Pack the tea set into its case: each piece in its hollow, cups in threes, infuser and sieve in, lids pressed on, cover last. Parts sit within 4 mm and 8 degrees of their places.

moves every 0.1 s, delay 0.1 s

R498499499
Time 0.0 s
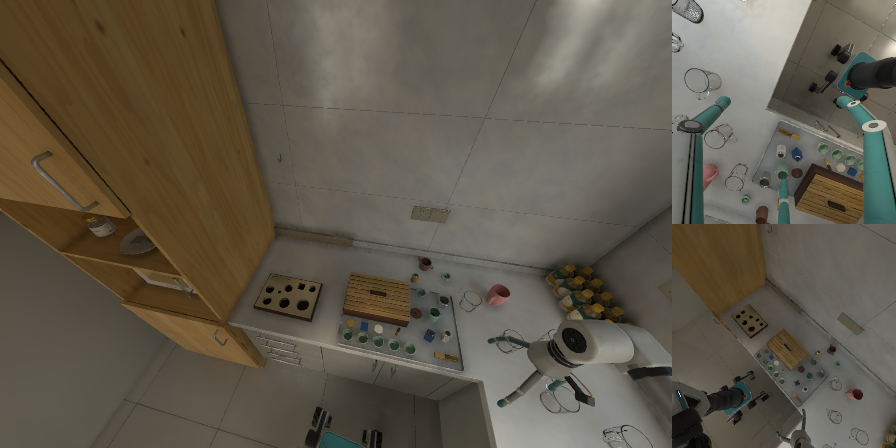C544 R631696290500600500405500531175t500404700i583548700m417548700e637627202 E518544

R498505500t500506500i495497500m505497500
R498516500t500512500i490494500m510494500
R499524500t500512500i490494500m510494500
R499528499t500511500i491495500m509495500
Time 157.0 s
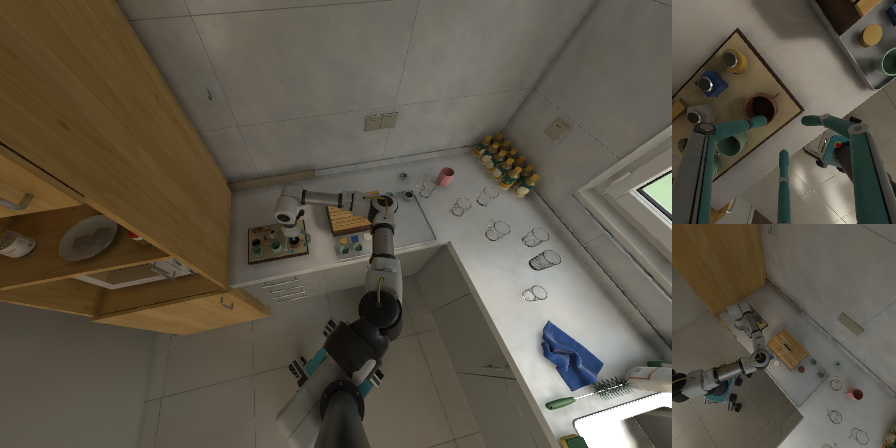C559 R460743366499600500553501415061t500463700i532519699m468518699e549671364 E454559

R577503502499492499500
R576503502499492500500
R576504502500492500500
R576504503500492500500
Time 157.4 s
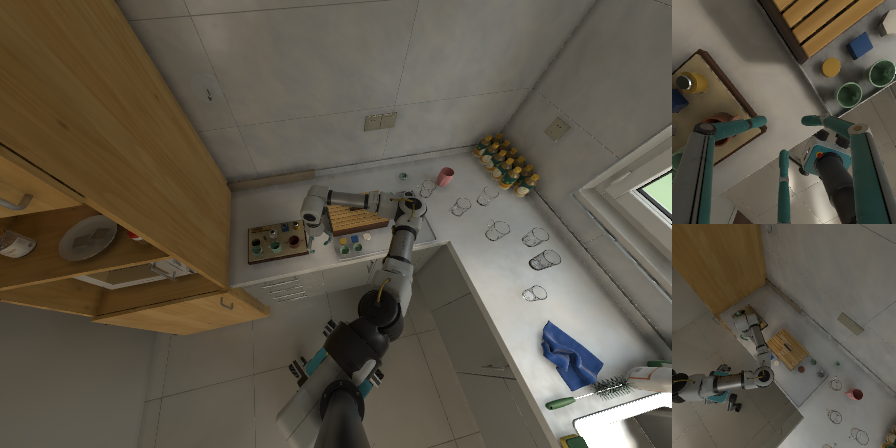C559 R484744367499600500560500420061t500463700i532519699m468518699e572665357 E454559

R576503502500492499500
R576503502500493499500
R575503502500493499500
R575504502500493500500
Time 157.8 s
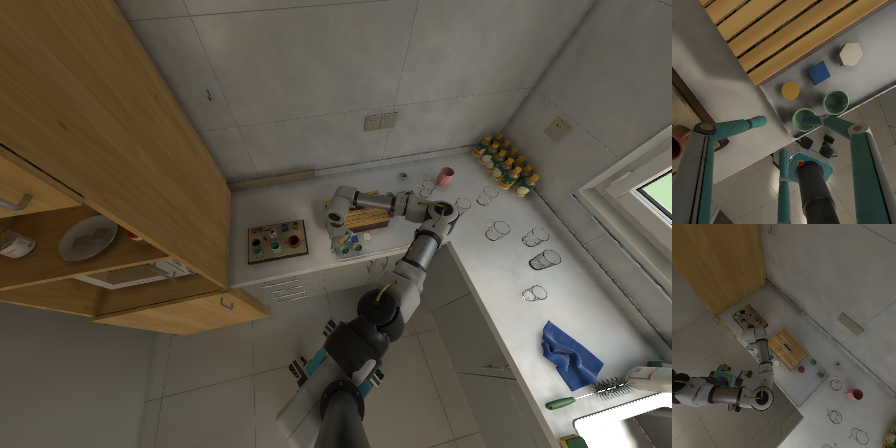C559 R507746368500600500567500426061t500463700i532519699m468518699e591656344 E454559

R566506502500494500500
R553510502500495500500e530479467
R535511500
R519508500
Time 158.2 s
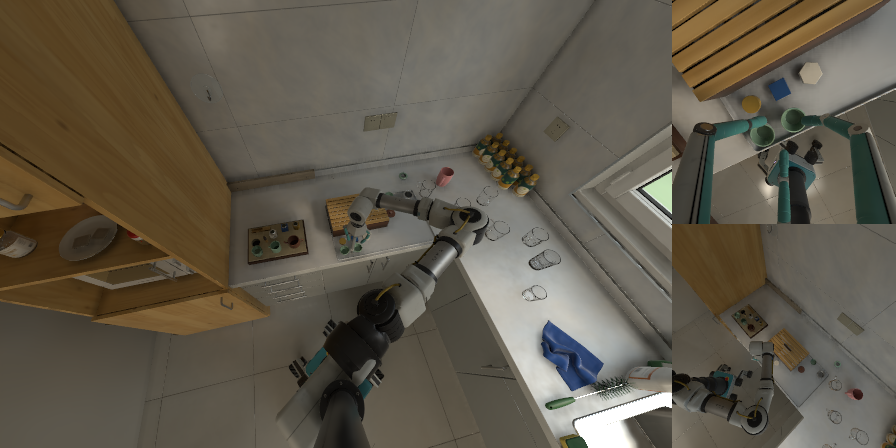C559 R525749369500600500571500430061t500463700i532519699m468518699e602648334 E454559

hold
hold
hold
hold
hold
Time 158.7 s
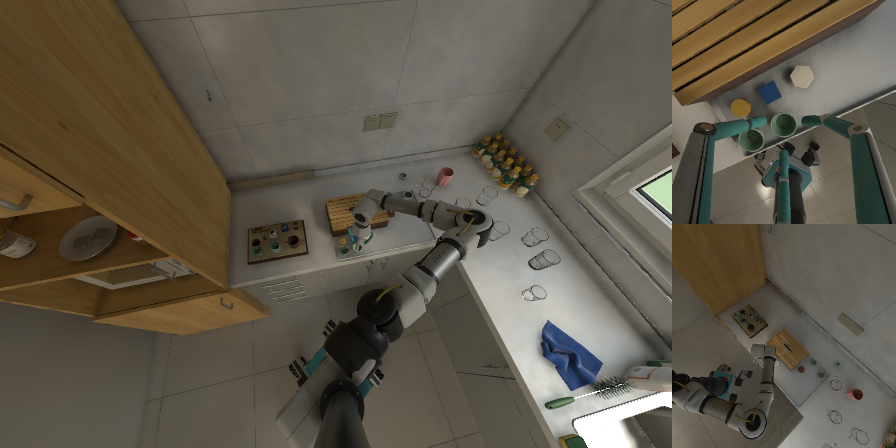C559 R527750370500600500572500430061t500463700i532519699m468518699e603648332 E454559

hold
R499498499
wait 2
R499509499t500503499i497498499m503498499
R499520498t500508498i491495498m509495498
R499525498t500502500i498499500m502499500
R500523498t500498501i502501501m498502501
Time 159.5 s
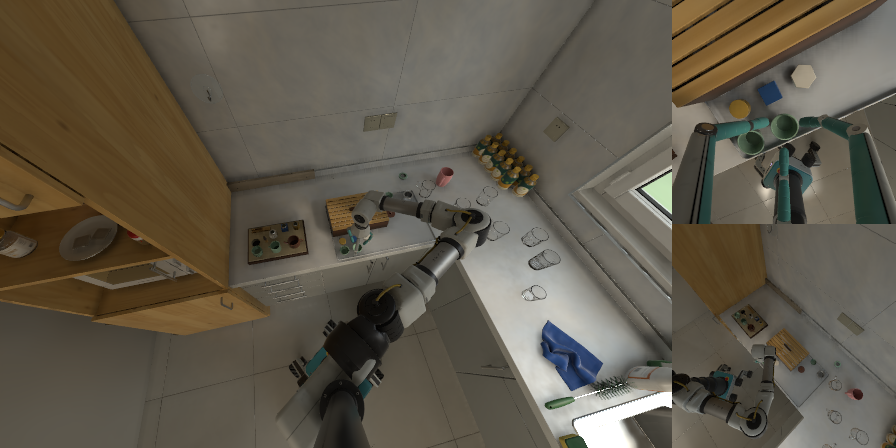C559 R527755370500600500572500430048t500469699i526515698m474515698e601649334 E454559

R499515498t500496501
hold
hold
Rm499500500
